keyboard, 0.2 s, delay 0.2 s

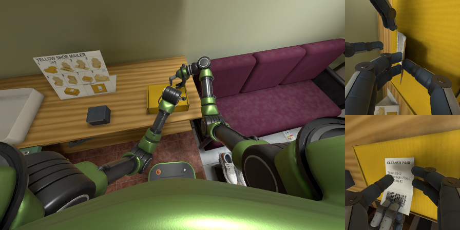R 14 630 552, -47 88 2, 88 47 6, 29, tips 0 -23 145, 12 23 147, -12 23 147. L -14 636 478, -7 56 83, 5 83 -56, 0, tips 0 7 144, 12 -6 146, -12 -5 146. Base. Camera 775, 0 89 45, 100 0 0

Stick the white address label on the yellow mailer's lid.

R> a7 f16 s1
